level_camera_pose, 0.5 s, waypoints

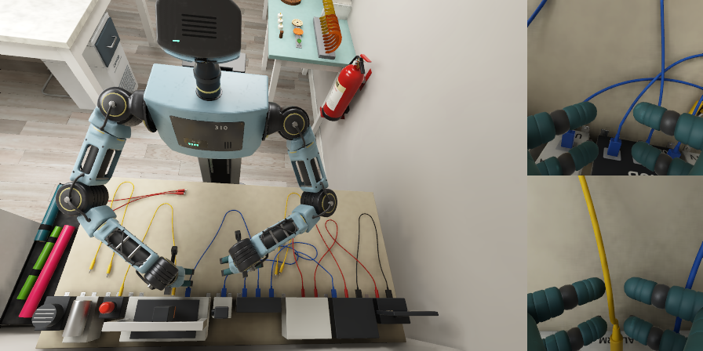R -189 964 65, 0 100 1, 100 0 0, 13, tips 19 -15 109, 19 15 109, -19 15 109, -19 -15 109. L 35 883 106, 0 100 1, 98 0 22, 26, tips 19 21 109, 19 -21 109, -19 -21 109, -19 22 109. Base. Camera 984, 11 88 46, 99 -13 0
R453741266500600501600500500013t500500500i500500500m500500500r500500500 L509721276500600501598500522026t500500500i500500500m500500500r500500500 B500500500

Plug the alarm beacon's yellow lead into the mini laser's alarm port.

R453740266499600500600501500013 Lt500501500i500499500
